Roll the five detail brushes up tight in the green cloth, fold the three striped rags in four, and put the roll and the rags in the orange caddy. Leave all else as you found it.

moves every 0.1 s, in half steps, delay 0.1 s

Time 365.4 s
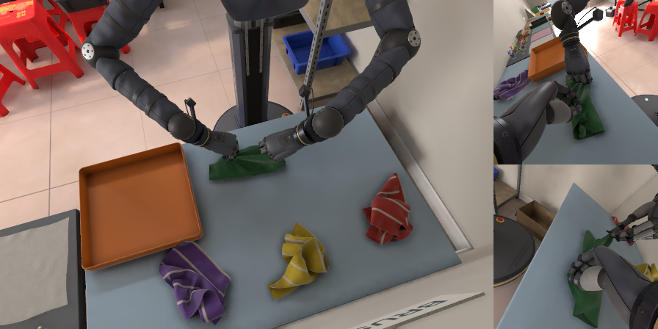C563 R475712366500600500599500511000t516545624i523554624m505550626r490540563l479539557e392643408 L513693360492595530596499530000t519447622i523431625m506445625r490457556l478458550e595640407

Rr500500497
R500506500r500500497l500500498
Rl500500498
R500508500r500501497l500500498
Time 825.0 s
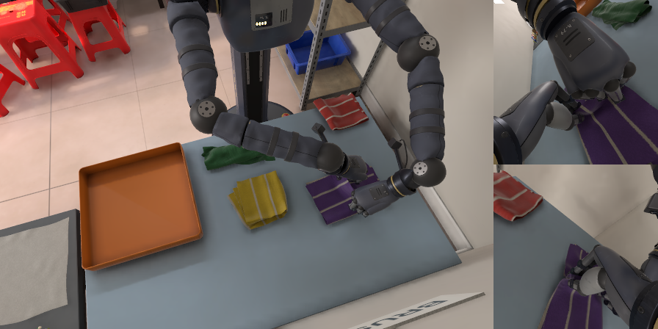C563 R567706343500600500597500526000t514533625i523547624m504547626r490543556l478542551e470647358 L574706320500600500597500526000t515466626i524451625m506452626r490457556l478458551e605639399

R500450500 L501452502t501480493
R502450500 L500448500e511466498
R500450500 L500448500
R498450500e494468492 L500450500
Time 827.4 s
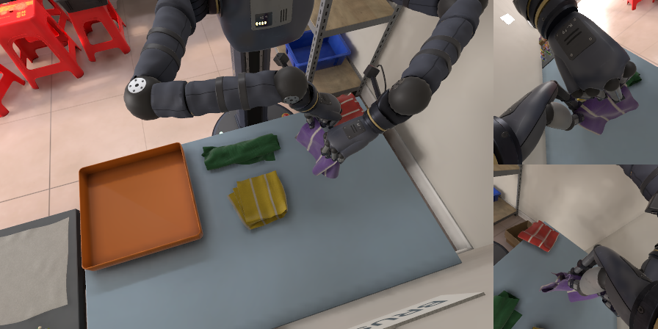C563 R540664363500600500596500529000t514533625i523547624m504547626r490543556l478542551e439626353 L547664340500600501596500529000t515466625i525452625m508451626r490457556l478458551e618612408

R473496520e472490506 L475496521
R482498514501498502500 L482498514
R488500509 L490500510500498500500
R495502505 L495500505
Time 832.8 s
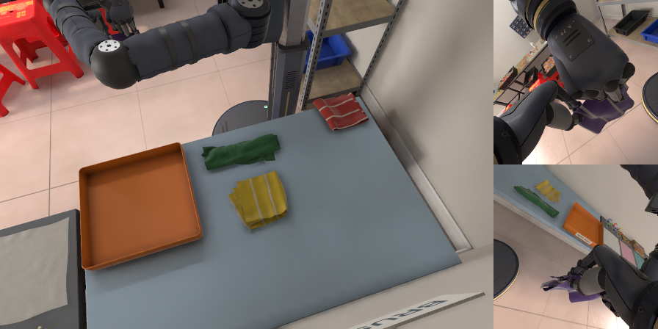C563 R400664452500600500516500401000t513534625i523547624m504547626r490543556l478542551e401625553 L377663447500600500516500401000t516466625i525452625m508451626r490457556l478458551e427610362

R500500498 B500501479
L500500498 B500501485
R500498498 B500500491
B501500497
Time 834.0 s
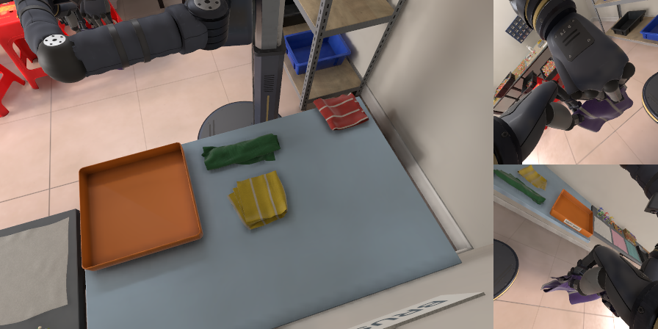C563 R376663457500600500509500400000t513534625i523547624m504547626r490543556l478542551e383625558 L352663454500600500509500400000t516466625i525452625m508451626r490457556l478458551e396610365

B566500499
B566500499
B563500499
B559500499
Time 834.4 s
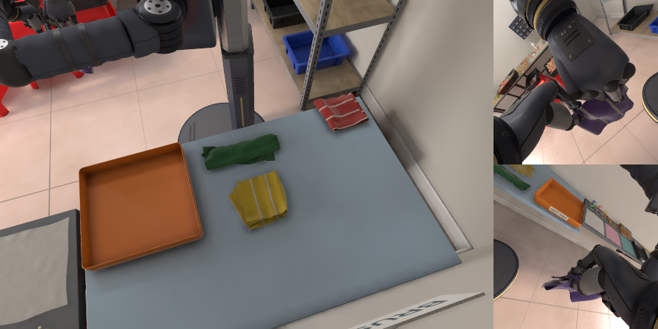C563 R347664454500600500509500400000t513534625i523547624m504547626r490543556l478542551e355625556 L323664452500600500509500400000t516466625i525452625m508451626r490457556l478458551e368610363

B553500499
B545500499
B536500500
B526500500
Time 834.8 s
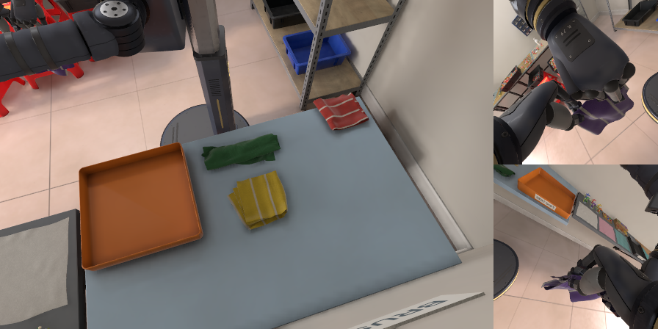C563 R323664453500600500508500400000t513534625i523547624m504547626r490543556l478542551e332625554 L300664450501600500508500400000t516466625i525452625m508451626r490457556l478458551e344610361

B515500500
hold
B500500505
B499500513
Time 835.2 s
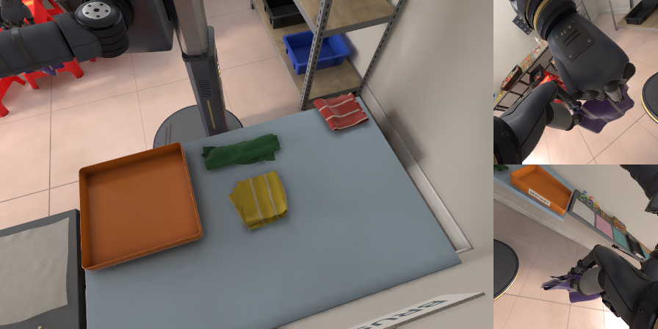C563 R316664452500600500508500400000t513534625i523547624m504547626r490543556l478542551e325625554 L292664450501600500508500400000t516466625i525452625m508451626r490457556l478458551e336610361

B499500520
B500500525
L499500496 B500500530
B500500535
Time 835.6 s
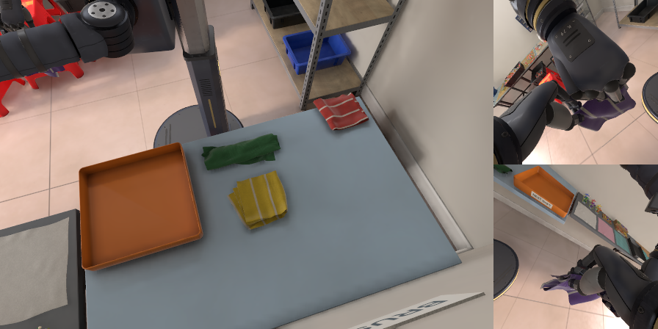C563 R317664448500600500513500401000t513534625i523547624m504547626r490543556l478542551e321625549 L294664444500600500513500401000t516466625i525452625m508451626r490457556l478458551e342610357

B500500540
R502498499500498500500 B500500546
R500500498 B500500551
L500500498 B500500555
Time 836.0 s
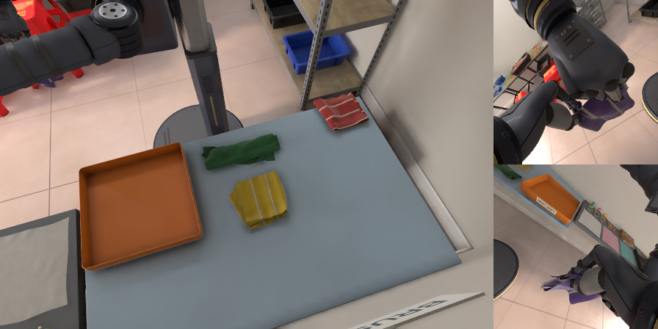C563 R320664435500600500525500403000t513534625i523547624m504547626r490543556l478542551e311625536 L297663429500600500525500403000t516466625i525452625m508451626r490457556l478458551e355610348

B500500559
B500500564
B500500568
L500500498500498500500 B500500572
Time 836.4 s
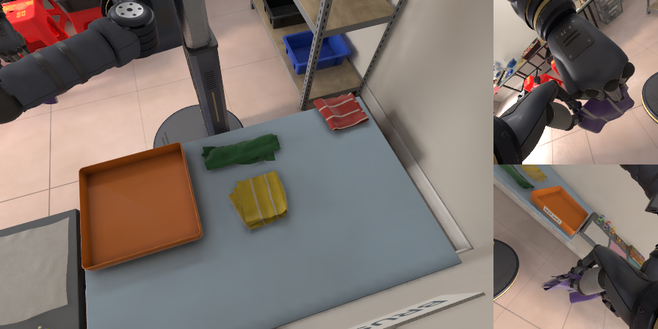C563 R326664418500600500542500409000t513534625i523547625m504547626r490543556l478542551e299625516 L304663407500600500542500409000t515466625i525452625m508451626r490457556l478458551e376610339

R500500498 B500500575
B500500578
B499500580
B499500582
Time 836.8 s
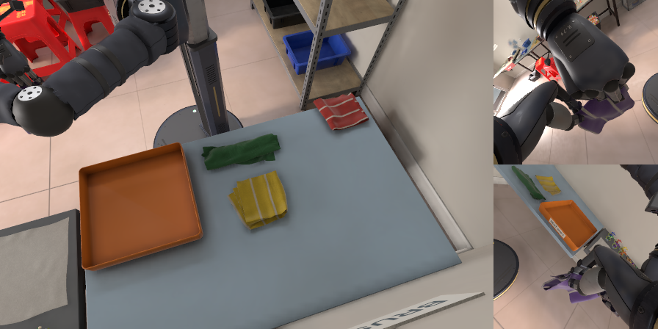C563 R338664397500600500561500421000t513534625i523547625m504547626r490543556l478542551e290625487 L319663382500600500562500421000t515466625i525452625m508451626r490457556l478458551e404610332

B500500583
R502498500 B500500584
B500500585
L502500500 B500500586
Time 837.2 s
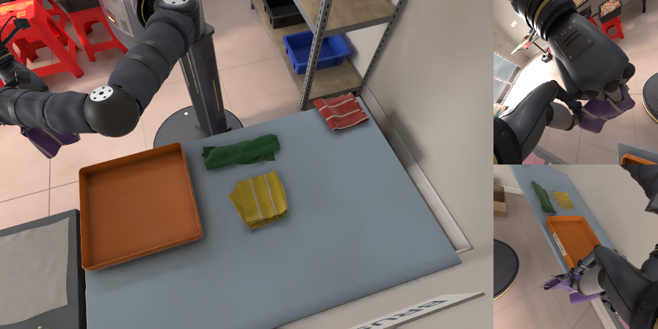C563 R356664379500600500579500439000t513534625i523547625m504547626r490543556l478542551e287625454 L342663360500600500579500439000t515466625i525452625m508451626r490457556l478458551e437610332

B500500586
B500500585
B500500584
B500500583
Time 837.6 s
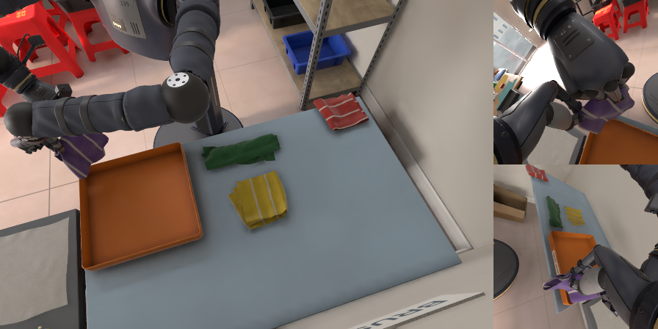C563 R379664365500600500592500461000t513534625i523547625m504547626r490543556l478542551e294625420 L371663343500600500592500462000t515466625i525452625m508451626r490457556l478458551e470610341

B500500581
B500500578
B499500575
R500500502 B499500571
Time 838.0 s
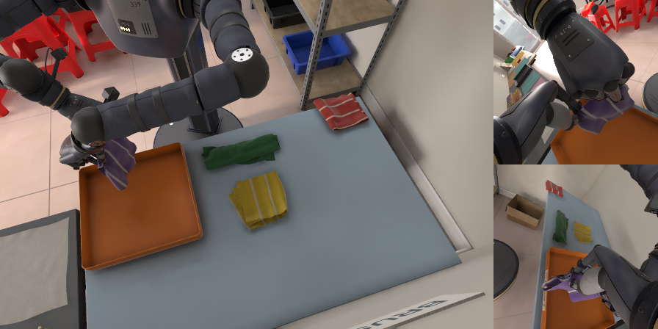C563 R404664358500600500599500485000t513534625i523547625m504547626r490543556l478542551e308625390 L401664335500600500599500485000t515466625i525452625m508451626r490457556l478458551e498610356

B500500568
B500500564
L498500500 B500500560
B500500556
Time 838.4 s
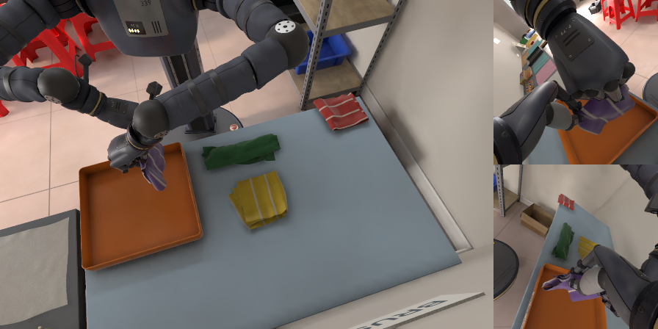C563 R426664357500600500600500506000t513534625i523547625m504547626r490543556l478542551e325625369 L427663334500600500600500506000t515466625i525452625m508451626r490457556l478458551e518610375

B500500551
B500500545
R498500500 B500500540
L498500500 B500500535
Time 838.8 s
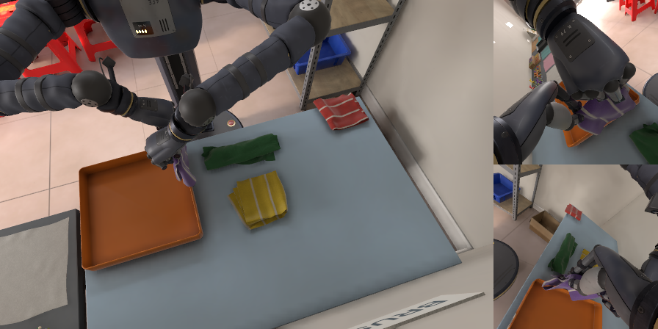C563 R442664360500600500598500521000t513534625i523547625m504547626r490543556l478542551e340625355 L447663336500600500598500522000t515466625i525452625m508451626r490457556l478458551e530610391

B500500529
B500500523
B500500517
R496500499 L496498499500502500500 B500500511
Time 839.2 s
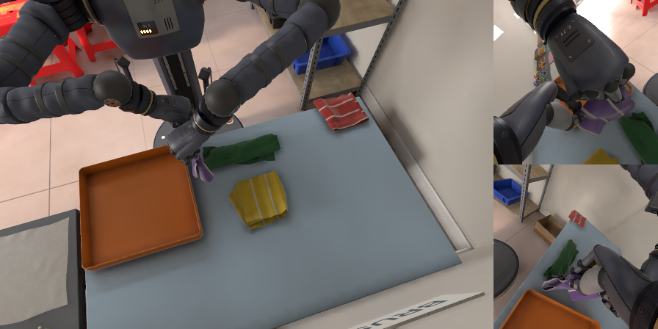C563 R451664362500600500595500530000t513534625i523547625m504547626r490543556l478542551e350625348 L458664339500600500595500531000t515466625i525452625m508451626r490457556l478458551e536610402

hold
L498500500
R500498502
hold
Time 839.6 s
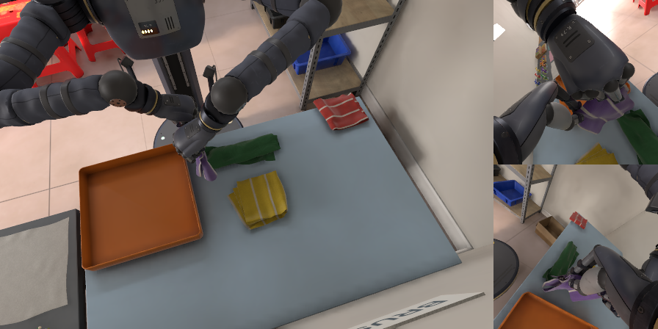C563 R452664362500600500595500532000t513534625i523547625m504547626r490543556l478542551e352625347 L460663340500600500595500532000t515466625i525452625m508451626r490457556l478458551e537610404

hold
R500500500
hold
hold
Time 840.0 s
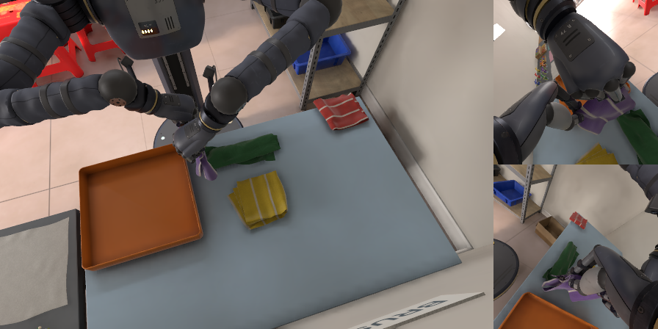C563 R453664363500600500595500532000t513534625i523547625m504547626r490543556l478542551e352625347 L460663340500600500595500532000t515466625i525452625m508451626r490457556l478458551e537610403

hold
hold
hold
hold
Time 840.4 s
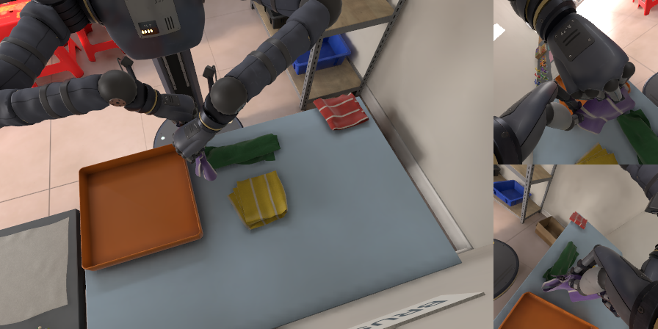C563 R452664362500600500595500532000t513534625i523547625m504547626r490543556l478542551e352625347 L460663340500600500595500532000t515466625i525452625m508451626r490457556l478458551e537610403

hold
hold
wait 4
R500502502500500498500 L500504500500500498500
R500506502501500496500 L500508502501500496500
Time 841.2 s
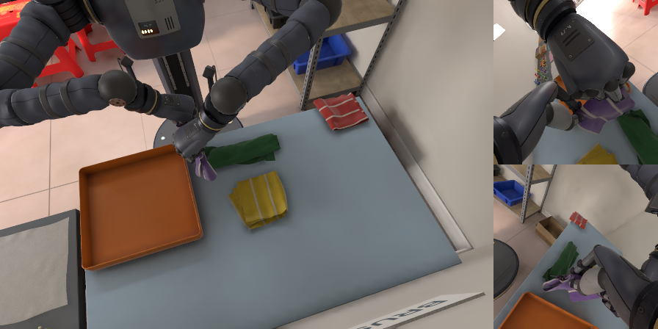C563 R452664362500600500595500532000t513534625i523547625m504547626r490543556l478542551e352625347 L460663340500600500595500532000t515466625i525452625m508451626r490457556l478458551e537610403

R500512502502500492500 L498512501502500492500
R500518502505502489500 L498518501505500489500
R498526501506502483500 L497526503506502483500
R498532501506502481500 L495530503506502481500
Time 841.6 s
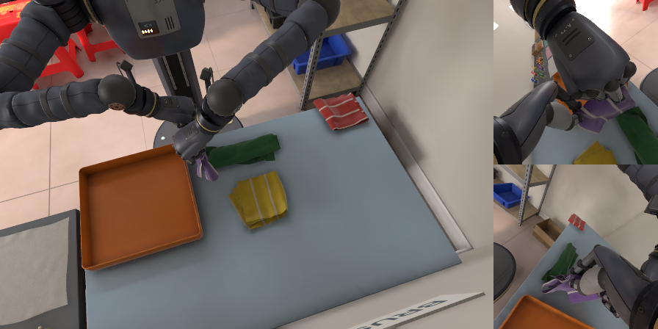C563 R453666363505600502595494532000t513534625i523547625m504547626r490543556l478542551e350628348 L460666340505600502595494532000t515466625i525452625m508451626r490457556l478458551e535609402

R495534503507502479500 L494534501504502481500
R494534501507502479500 L492534500505502479500
R488534499504502481500 L488532499506500481500
R484532498504500484500 L481530496506500485500e459492472
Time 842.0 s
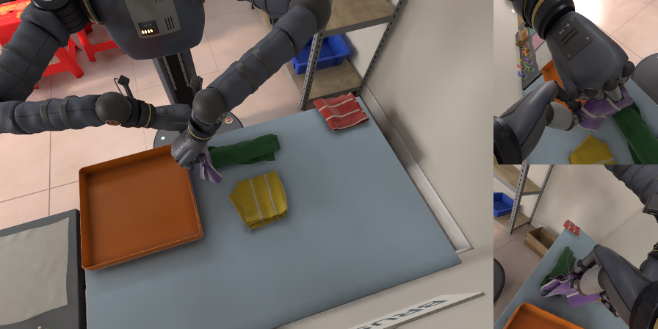C563 R452673363520598507593479529000t513534625i523547625m504547626r490543556l478542551e342637352 L460674341521598506593479529000t515466625i525452625m508451626r490457556l478458551e529608397

R479526495505500487500 L477528495503502486500
R474522490505500489500 L473520492503502488500
R468518488502500492500 L469516491502500492500
R465514490501500494500 L465514490501500494500i497508497
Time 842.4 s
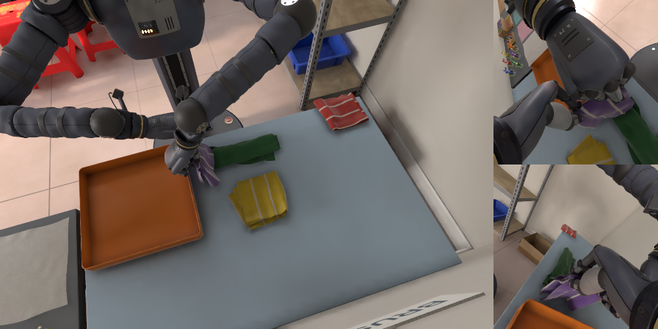C563 R448679362531595510590468528000t513534625i523547625m504547626r490543556l478542551e334644357 L455679339531595509590468528000t515466625i525452625m508451626r490457556l478458551e520607391

R465512490501500494500 L463514490501500494500
R465512490503500495500 L463512490501500496500
R465514490 L465514490501500496500
R465516490501500496500 L465516490501500496500
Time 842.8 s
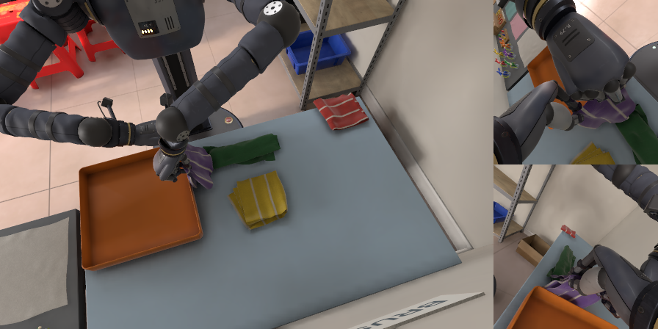C563 R441682360535593511589464528000t513534625i523547625m504547626r490543556l478542551e326646362 L448682337534593511589464528000t515466625i525453625m508451626r490457556l478458551e511609386

R467518490 L467518490501500496500e458504484
R467518490500500498500e475498519 L467518490
R467520490500500498500e477500519 L468518488500500498500
R468520488501500496500e479502520 L469520491501500496500
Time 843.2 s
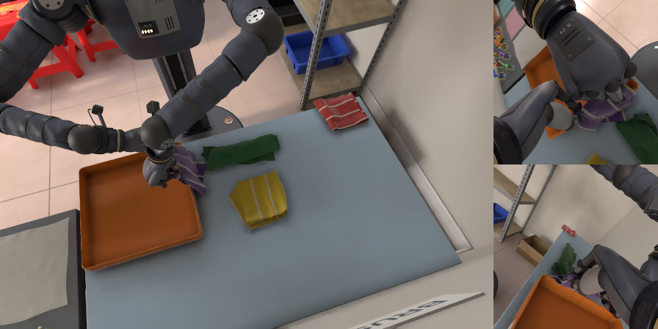C563 R433686358537592511588461528000t513534625i523547625m504547626r490543556l478542551e321646367 L441686335537592511588461527000t515466625i525453625m508451626r490457556l478458551e503610383

R468522488 L469520491e464524488
R469520491502500499500 L467520490500500498500e468540488
R469522491503500497500 L467520490500500498500e467540490
R469522491 L469522491501500496500e465540492
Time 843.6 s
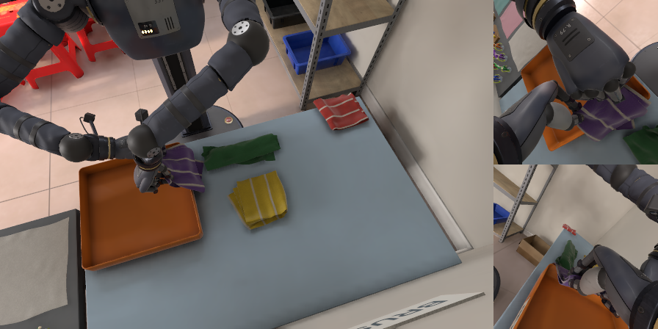C563 R426690356539591512587459527000t513534625i523547625m504547626r490543556l478542551e316647371 L434690333539591512587459527000t515466625i525453625m508451626r490457556l478458551e495616381

R469522491500500498500e491502512 L471522491e464542494
R469522491501500496500 L469524491501500496500e464544498
R471524491501500496500 L471524491e460538497
R471526491501500496500 L471524491499502496500e461536501
